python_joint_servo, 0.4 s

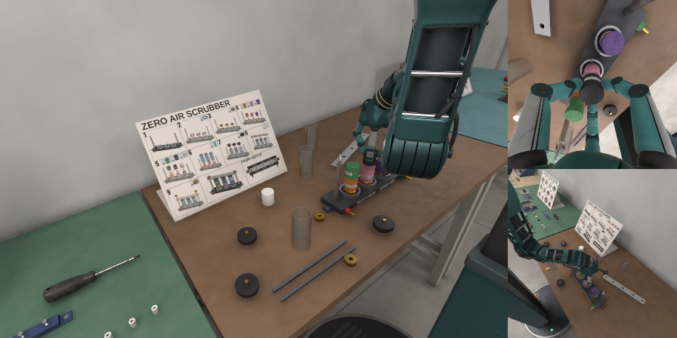R joints 58 -7 117 33 -86 128, 281 -214 927, 0 0 -100, -100 2 0, 32, tips 0 -26 152, 21 12 152, -21 12 152. Torso joints 811. Base. Camera -113 436 1336, 72 -45 -53, -57 -82 -8
arm.servo_j([1.018, -0.125, 2.041, 0.569, -1.504, 2.229])
arm.gripper.move(0.032)
arm.move_thumb(0.000, -0.026, 0.152)
arm.move_index(0.021, 0.012, 0.152)
arm.move_middle(-0.021, 0.012, 0.152)
torso.move(0.811)
base.move(0.000, 0.000, 0.000)

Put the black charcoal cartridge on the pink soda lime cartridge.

arm.servo_j([1.015, -0.131, 2.028, 0.569, -1.486, 2.220])
arm.gripper.move(0.017)
arm.move_thumb(0.000, -0.016, 0.148)
arm.move_index(0.008, 0.004, 0.146)
arm.move_middle(-0.007, 0.004, 0.146)
